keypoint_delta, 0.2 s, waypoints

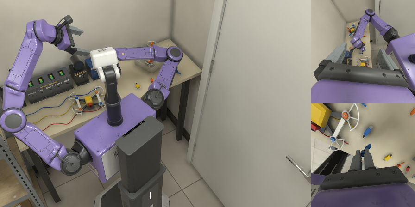R -209 1217 1210, 1 100 1, 30 -1 95, 13. L -292 806 1043, 59 63 51, 35 37 -86, 94. Base. Camera 1318, 1 75 66, 100 -2 0

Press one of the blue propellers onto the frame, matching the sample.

R456521445500500511495501485 L499500500501500500502500500 B501500500
